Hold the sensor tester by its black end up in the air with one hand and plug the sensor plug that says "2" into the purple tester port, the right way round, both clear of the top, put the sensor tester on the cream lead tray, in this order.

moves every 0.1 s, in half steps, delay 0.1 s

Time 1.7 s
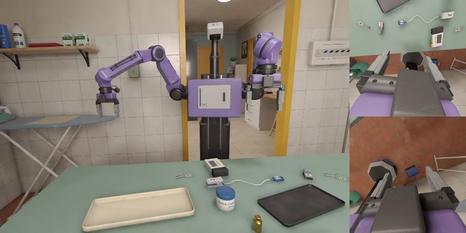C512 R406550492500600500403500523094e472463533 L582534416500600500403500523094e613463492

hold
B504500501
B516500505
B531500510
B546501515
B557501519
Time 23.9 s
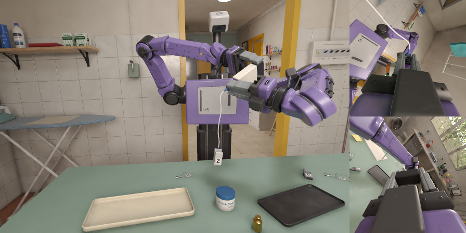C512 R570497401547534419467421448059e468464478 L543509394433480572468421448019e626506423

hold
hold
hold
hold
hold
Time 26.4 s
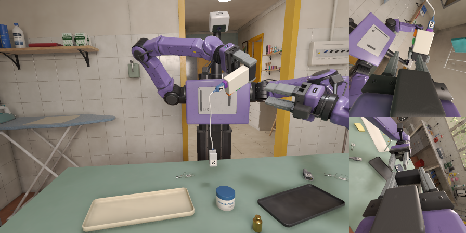C512 R559499395545550426477427436059e460469476 L571515390433481572467421448047e643511426

R395526454536494527500 L500500500
R390528454538492528500
R387528455536492529500e485536469
R385528456536492529500e493530468
R384528459536492529500e504524467
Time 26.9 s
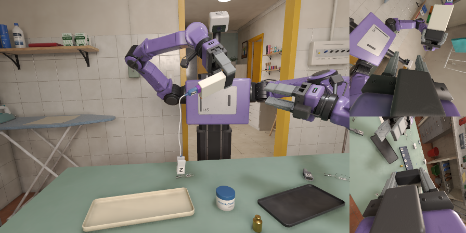C512 R537505386537575445493443418059e454478470 L571515390433481572467421448047e643512426

R382530460538494528500e515516466
R382530460537494531500e524514463
R380530461537494531500
R379532463537494531500
R380536465536494529500
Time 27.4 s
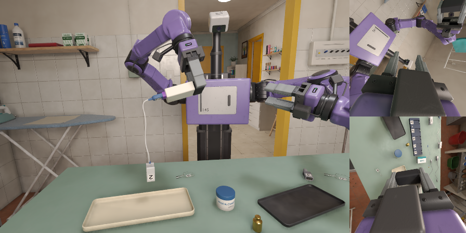C512 R512511377522593470507467406059e458481463 L571515390433481572467421448047e643512426

R395544472534494528500
R408554476530494525500
R424558482524496522500
R435560485520498519500
R448564490517498516500
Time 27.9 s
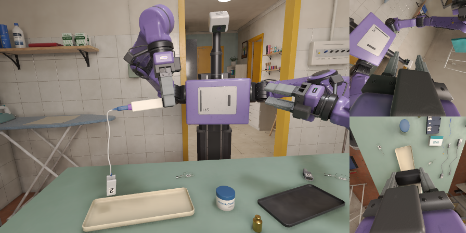C512 R492522372507599492515491402059e466486454 L571515390433481572467421448047e643512426

R461572493513498514500e502534477
R478582495e487534486
R490592498503500505500e477534489
R504598500502500504500
R516600501
